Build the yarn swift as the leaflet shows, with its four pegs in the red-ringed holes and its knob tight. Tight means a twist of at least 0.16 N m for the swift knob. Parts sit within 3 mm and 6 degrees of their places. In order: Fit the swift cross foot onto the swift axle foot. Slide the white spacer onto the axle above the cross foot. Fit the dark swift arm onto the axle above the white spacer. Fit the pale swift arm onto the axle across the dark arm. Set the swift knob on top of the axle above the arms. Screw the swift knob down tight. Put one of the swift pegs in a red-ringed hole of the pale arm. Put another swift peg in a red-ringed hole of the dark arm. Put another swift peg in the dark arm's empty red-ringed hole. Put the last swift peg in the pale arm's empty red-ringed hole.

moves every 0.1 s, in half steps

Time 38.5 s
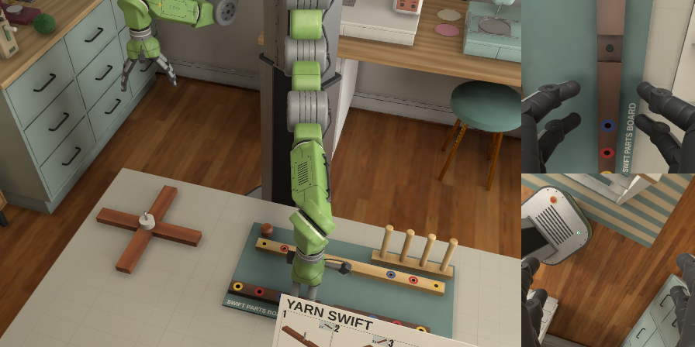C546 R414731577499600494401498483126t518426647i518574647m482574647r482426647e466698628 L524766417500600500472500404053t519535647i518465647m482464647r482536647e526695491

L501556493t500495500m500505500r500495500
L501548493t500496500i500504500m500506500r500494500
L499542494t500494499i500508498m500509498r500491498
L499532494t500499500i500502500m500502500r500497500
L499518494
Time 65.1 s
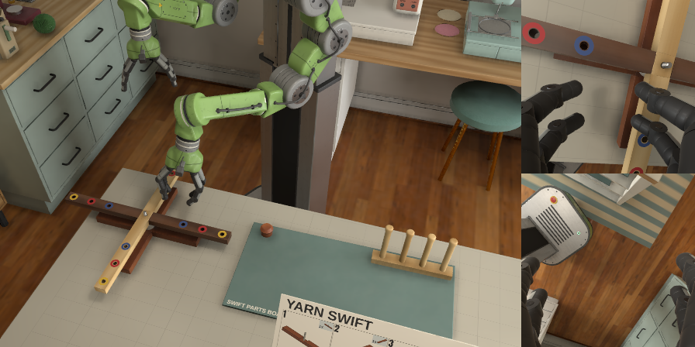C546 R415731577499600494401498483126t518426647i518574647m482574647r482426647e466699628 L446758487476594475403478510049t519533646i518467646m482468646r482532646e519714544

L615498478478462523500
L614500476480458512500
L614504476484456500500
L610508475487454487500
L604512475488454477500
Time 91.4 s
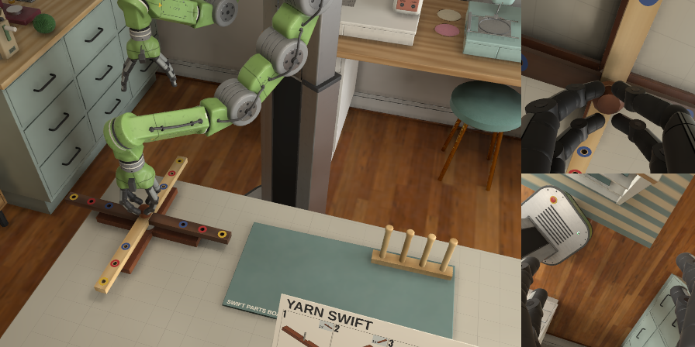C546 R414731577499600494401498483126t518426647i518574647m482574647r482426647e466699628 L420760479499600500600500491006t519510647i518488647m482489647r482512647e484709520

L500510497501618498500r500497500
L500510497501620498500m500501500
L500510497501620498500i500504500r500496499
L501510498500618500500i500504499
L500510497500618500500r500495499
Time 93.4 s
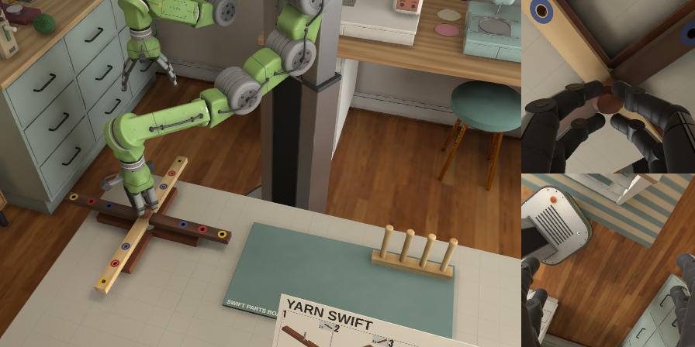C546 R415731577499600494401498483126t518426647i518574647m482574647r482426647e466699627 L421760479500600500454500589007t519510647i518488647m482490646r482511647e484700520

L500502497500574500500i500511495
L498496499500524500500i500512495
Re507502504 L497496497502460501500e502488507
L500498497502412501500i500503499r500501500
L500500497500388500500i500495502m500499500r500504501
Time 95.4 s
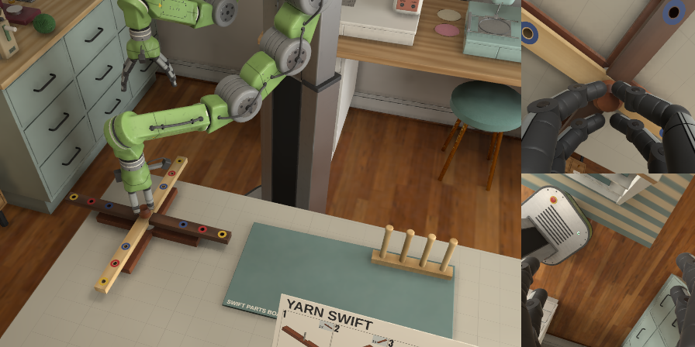C546 R414731577499600494401498483126t518426647i518574647m482574647r482426647e466699628 L420759479500600500541500409004t519510647i518491646m482490646r482510647e484706520

L500504497500384500500
L498502496500382500500
L500504497502382501500
L500504497502382501500
L500504497500384500500
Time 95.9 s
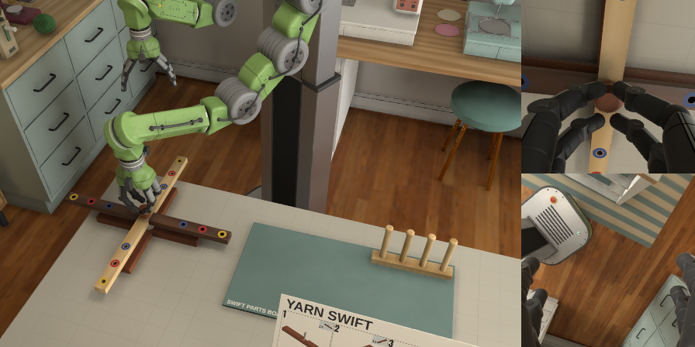C546 R414731577499600494401498483126t518426647i518574647m482574647r482426647e466699628 L420759479500600500599500489004t519510647i518491646m482490646r482510647e484708520

L500504497500382500500
L498502496500384500500
L500504497500382500500
L498502496500382500500
L500504497502392501500
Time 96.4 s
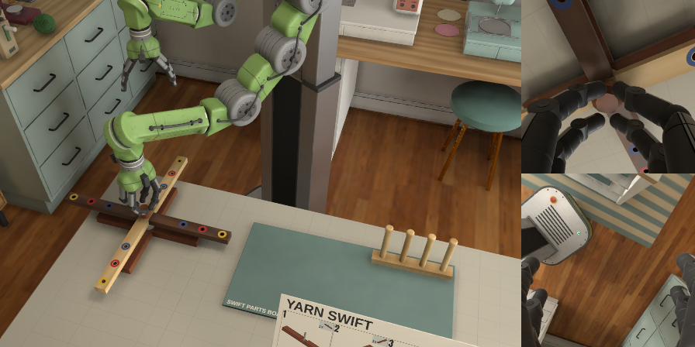C546 R414731577499600494401498483126t518426647i518574647m482574647r482426647e466699628 L421759479500600500560500580004t519510647i518491646m482490646r482510647e484709520

L498502496502430501500
L500504497500470500500
L500504497500494500500
hold
Le499514504
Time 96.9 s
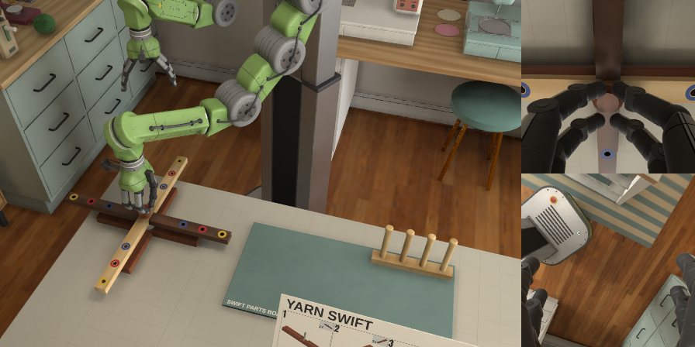C546 R414731577499600494401498483126t518426647i518574647m482574647r482426647e466699628 L420759479500600500532500595004t519510647i518491646m482490646r482510647e484710520

L500510497
L500514497500508500500
L500512497500546500500
L500512497500588500500
L500512497501612498500r500499499
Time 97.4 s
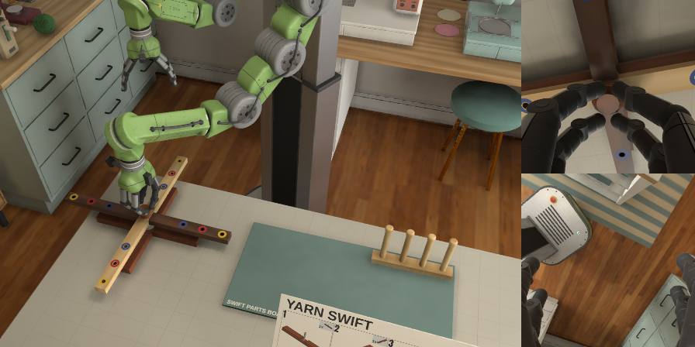C546 R415731577499600494401498483126t518426647i518574647m482574647r482426647e466699627 L420760479499600499559501581004t519510647i518490646m482490646r482511647e484711520

L500510497501618498500m500500501
L500510497501620498500
L500510497501622498500m500499501r500498499
L501510498498620499500
L501510498498620499500m500497501
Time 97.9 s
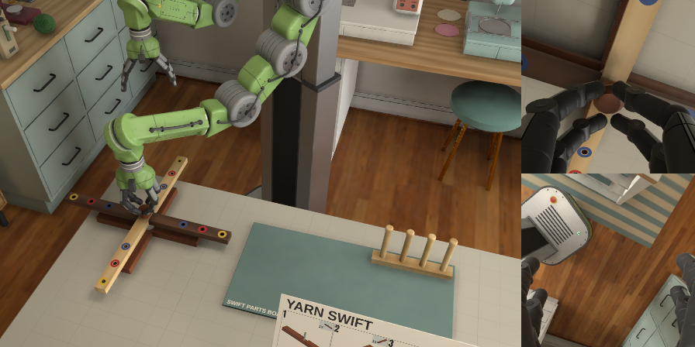C546 R414731577499600494401498483126t518426647i518574647m482574647r482426647e466699627 L420760479499600500600501490006t519510647i518489647m482491646r482511646e484710520

L501510498501618498500
L501510498501620498500m500498501r500498500
L501510498501620498500
L501510498498620499500i500503499
L501510498498618499500i500504499
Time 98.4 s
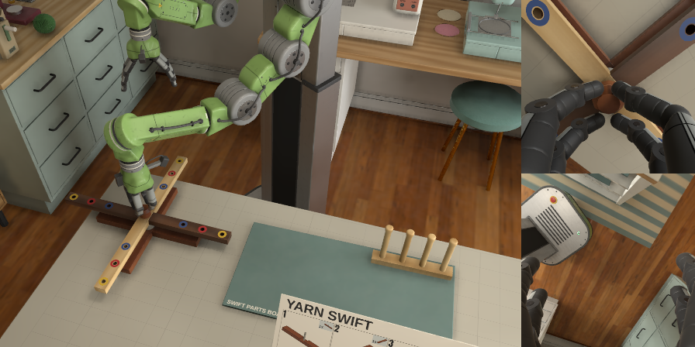C546 R414731577499600494401498483126t518426647i518574647m482574647r482426647e466699627 L420760479499600500551500414007t519510647i518488647m482490647r482511647e484709520

L500510497501618498500
L501510496501620498500i500505499m500501500
L501510496501620498500m500501499r500497499
L501510496498620499500i500506498
L501510496500620500500r500497499
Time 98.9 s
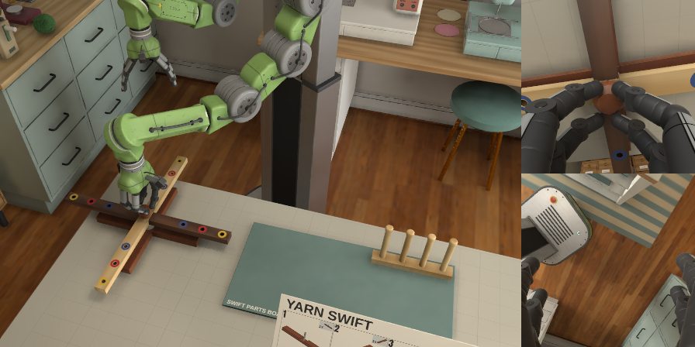C546 R415731577499600494401498483126t518426647i518574647m482574647r482426647e466699627 L420760479500600500444500417007t519510647i518487648m482490647r482511647e484706520

L501510496500620500500i500507498
L499510494500620500500
L500510497500618500500i500508498r500496499
L500510497500620500500i500508497
L498510496500620500500i500509497
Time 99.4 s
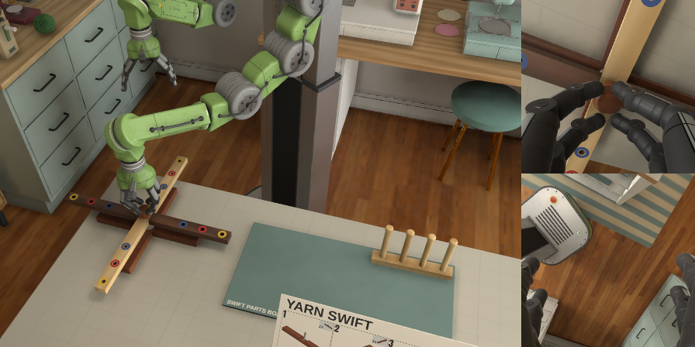C546 R415731577499600494401498483126t518426647i518574647m482574647r482426647e466699627 L421760479500600500400500507007t519510647i518488648m482490646r482511647e484704520

L498510496500618500500
L498510496500618500500i500510496
L498510496500620500500
L498510496500620500500i500511496r500496499
L497508497500612500500
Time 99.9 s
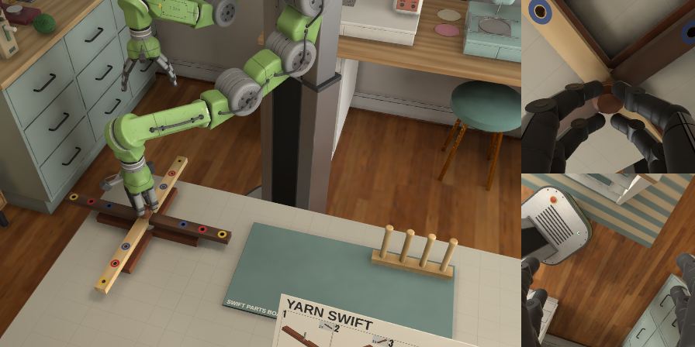C546 R415731577499600494401498483126t518426647i518574647m482574647r482426647e466699627 L421760479500600500446500584007t519510647i518488648m482490646r482511647e484701520

L497502497500574500500i500511495
L498494499500524500500i500511495r500495498
L498494499500462500500i500511495
L500498497500414500500i500502499r500499499
L500502497502390501500i500495502r500502501
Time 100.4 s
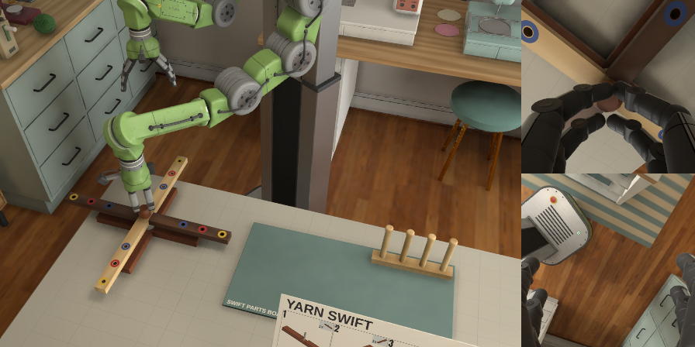C546 R414731577499600494401498483126t518426647i518574647m482574647r482426647e466699627 L420759479500600500458500591000t519511647i518497643m482490646r482506645e485701521

L500502497502384501500i500494503r500503501
L501504496500382500500i500494503r500503501
L499504494500384500500
L498504496500384500500
L497504497500384500500
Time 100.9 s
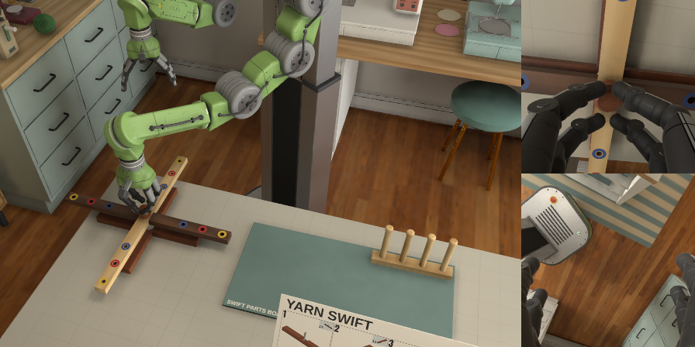C546 R414731577499600494401498483126t518426647i518574647m482574647r482426647e466699627 L421759479500600500401500511004t519510647i518490647m482490646r482510646e484704520

L498504499500384500500
L500504497502384501500
L500502497502384501500
L500504497502384501500
L500504497501384498500
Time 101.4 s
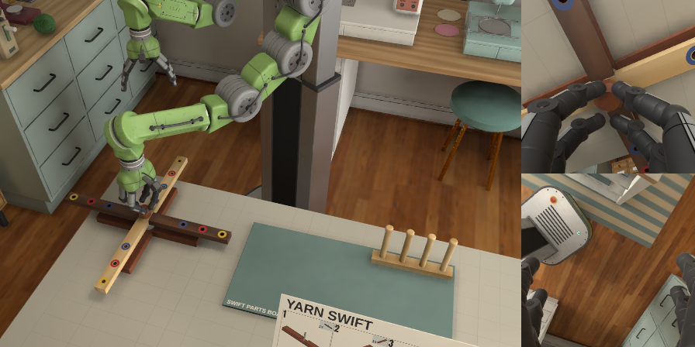C546 R415731577499600494401498483126t518426647i518574647m482574647r482426647e466699627 L420759479499600500439499421004t519510647i518490647m482490646r482510646e484707520

L498504496501384498500
L498502496500384500500
L500504497500384500500
L500504497500384500500
L500504497502384501500
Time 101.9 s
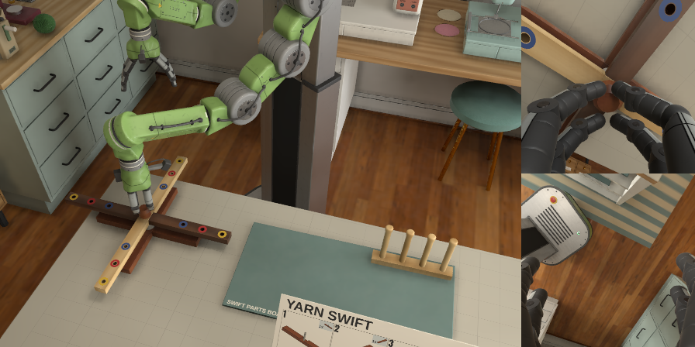C546 R414731577499600494401498483126t518426647i518574647m482574647r482426647e466699627 L420759479500600500527500404004t519510647i518490647m482490646r482510646e484708520

L500504497502384501500
L498504496500384500500
L498504496500384500500
L500504497500384500500
L500504497502384501500
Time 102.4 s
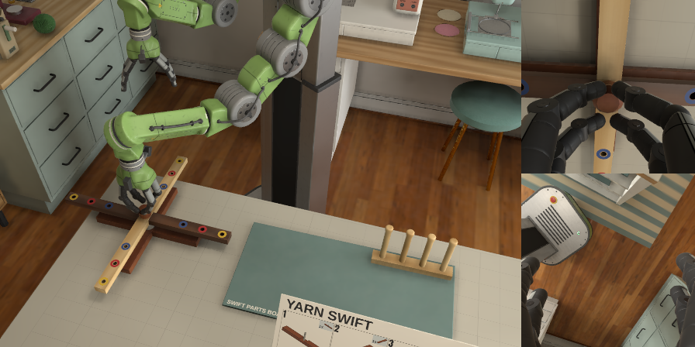C546 R414731577499600494401498483126t518426647i518574647m482574647r482426647e466699627 L420759479500600500596500473004t519510647i518490647m482490646r482510646e484710520

L498502496502392501500
L500504497500430500500
L500504497500470500500
hold
hold
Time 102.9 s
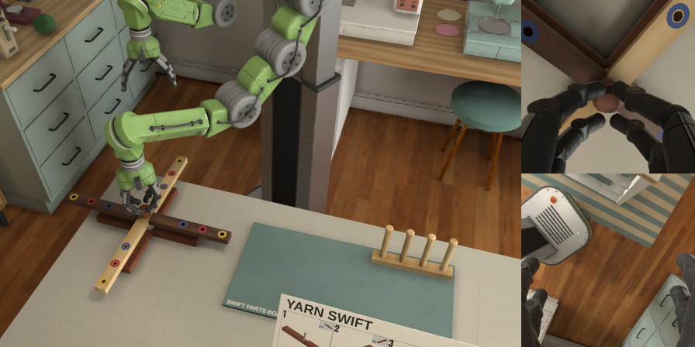C546 R414731577499600494401498483126t518426647i518574647m482574647r482426647e466699627 L420759479500600500594501535004t519510647i518490647m482490646r482510646e484711520

L500512497
L500518497501508498500
L500516497501544498500
L500514497501584498500
L500514497500606500500
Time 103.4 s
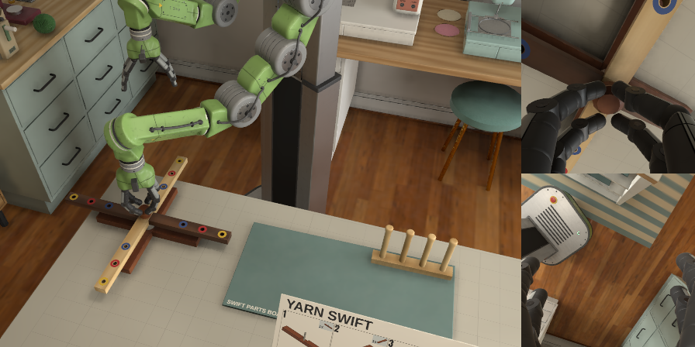C546 R415731577499600494401498483126t518426647i518574647m482574647r482426647e466699627 L420760479500600500600500507005t519510647i518490647m482491646r482511647e483710520

L500514497501612498500m500499501r500498500
L501514498501612498500i500501500
L503512497501612498500r500496499
L503512497500612500500
L503512497500612500500r500496499
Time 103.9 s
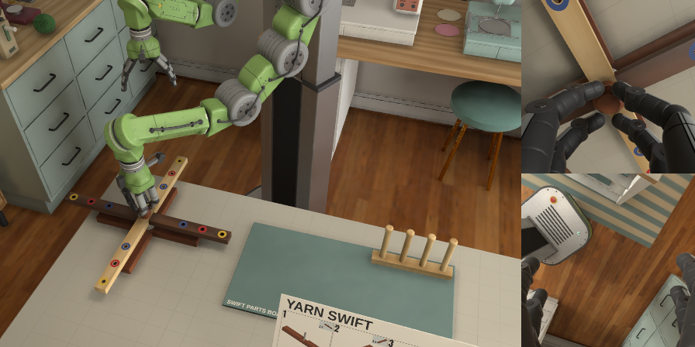C546 R414731577499600494401498483126t518426647i518574647m482574647r482426647e466699627 L420760479499600500562501421006t519510647i518488647m482490647r482512647e484709520

L503512497498612499500i500503499r500495499
L501512496498612499500
L500512497500612497500i500504499
L501512496501612498500i500505499
L501512496500612500500i500506499m500501499r500495498
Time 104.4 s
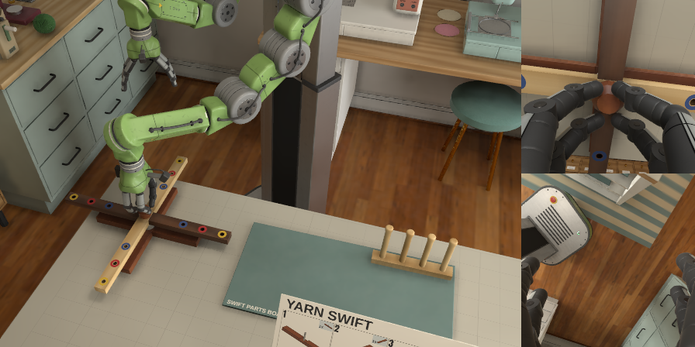C546 R415731577499600494401498483126t518426647i518574647m482574647r482426647e466699627 L420760479500600500469500405007t519510647i518487647m482489647r482511647e484708520

L501512496500612500500
L501512496498612499500i500507498r500495498
L501514496500612500500r500495498
L501514496500612500500i500508498m500501500
L501514496500612500500
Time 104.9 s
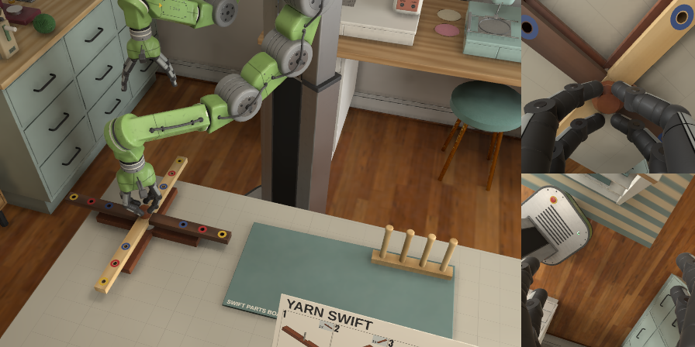C546 R415731577499600494401498483126t518426647i518574647m482574647r482426647e466699627 L420760479500600500404500471007t519510647i518487647m482490646r482511647e484706520

L500514497500612500500i500509498
L500514497500606500500r500494498
L500512497500570500500i500511497m500501500
L499512494i500512496m500499501
Lt499500500i500513495
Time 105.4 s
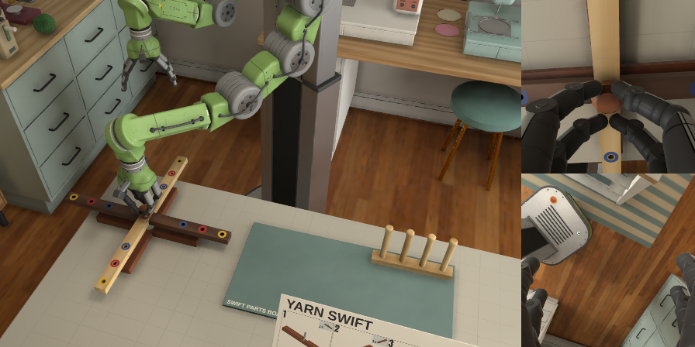C546 R415731577499600494401498483126t518426647i518574647m482574647r482426647e466699627 L421760480499600500408499538008t519510647i518486649m482493645r482509646e484704520

Li500513494m500497502
L499512494501502498500t498502500i500511494m500494502r500499499
L498510493t498508500i500506494m500488502r500504499
L496510492t498509500m500486502r500506499
L496510492498502499500t498508500i500505494m500484503r500507499
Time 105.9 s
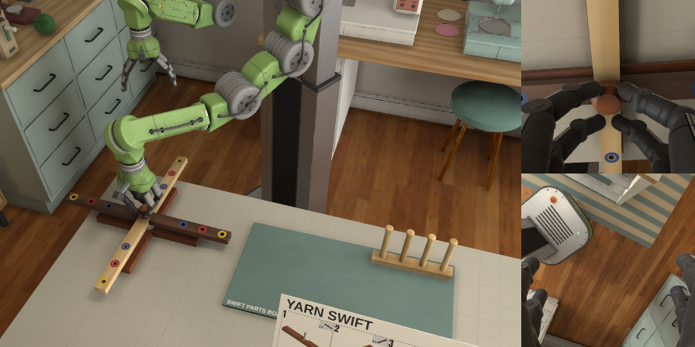C546 R415731577499600494401498483126t518426647i518574647m482574647r482426647e466699627 L420761479500600501408500539016t518518647i518485646m482489644r482513645e484704520

L498510493t500502500m500484504r500506501
Lt501499500i500503497m500492502r500503501
L500504497t501498500i500500499m500502499
Li500499501m500506499r500501501
Li500498502
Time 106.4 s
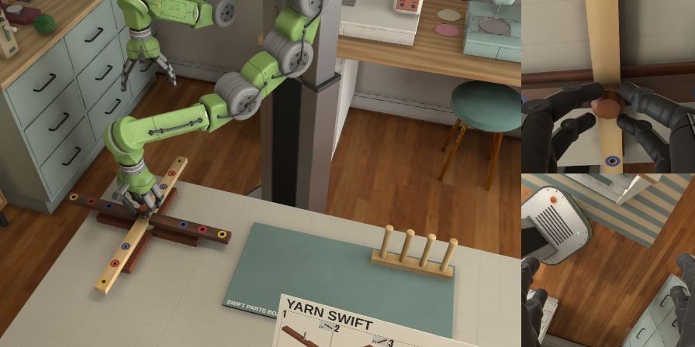C546 R414731577499600494401498483126t518426647i518574647m482574647r482426647e466699627 L420762479500600500408500539013t518517646i518488643m482481647r482517646e484704520

Lt500498500i500494503r500501501
Lt500495500i500493503m500505500r500501500
Lm500505500
Lt500495500m500505500
Lt500496498i500507498m500508497r500492497
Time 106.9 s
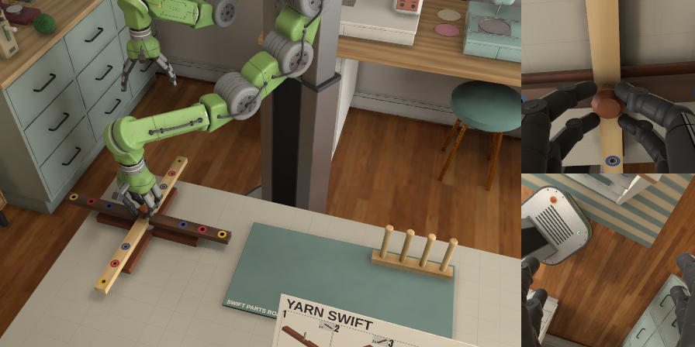C546 R414731577499600494401498483126t518426647i518574647m482574647r482426647e466699627 L420762479500600500408500540015t518513647i518481646m482485647r482518647e484704520

Lt500495497i500509497m500509496r500490497
Lt500494497i500510497m500510496r500489497
Li500507498m500509497r500492498
Lt500495499i500507498m500510496r500491497
L498510496t500495498i500508497m500511495r500490496
L498514496500502500500t500494498i500509497m500513495r500488496
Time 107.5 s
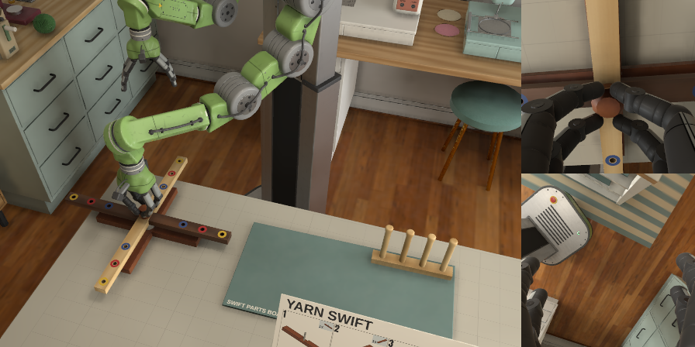C546 R415731577499600494401498483126t518426647i518574647m482574647r482426647e466699627 L420762479500600500408500540004t519508645i518488645m482488646r482513645e484704520

L500514497500518500500t500494497i500510496m500514494r500487495
L500514497501534498500t500493497i500511495m500515493r500486494
L498514496501530498500t499493497i500513495m500516493r500485494
Lt498493497i500514494m500516493r500484493
Lt498492497i500516493m500517493r500484493
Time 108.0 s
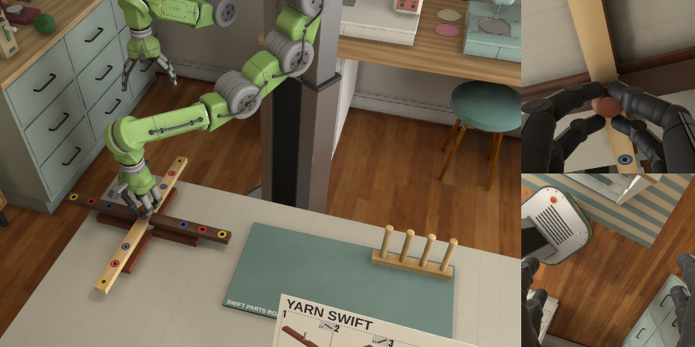C546 R415731577499600494401498483126t518426647i518574647m482574647r482426647e466699627 L421762479500600500416501554003t520506644i518488645m482490645r482511645e484704520

Lt498492496i500517492m500518491r500483492
L498512496r500482492
L498510496t499497498i500512495m500512495r500488495
L498506496t499506501i500501499m500499499r500500499
Lt499513502i500493501m500491501r500508501
L498502496t499514503i500491502m500489502r500509502
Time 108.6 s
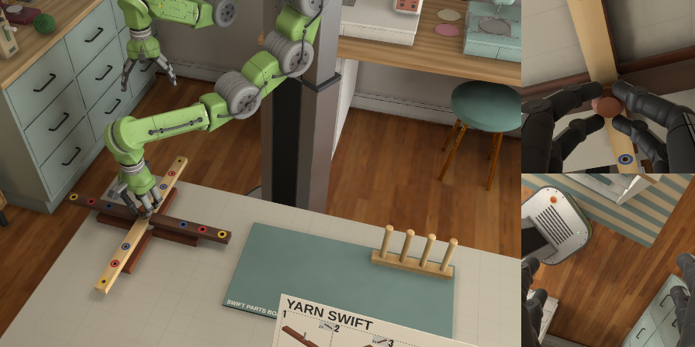C546 R414731577499600494401498483126t518426647i518574647m482574647r482426647e466699627 L420762479501600500416501555013t520514645i518486645m482487645r482514645e484704520

L498502496t498513502i500491502m500488502r500510502
Lt499504501i500495501
Lt499500500i500499500m500498500r500502500
Lm500501500r500499500
Lt500498500i500503500m500503500r500497500
Lt500496500i500505500m500505500r500495500
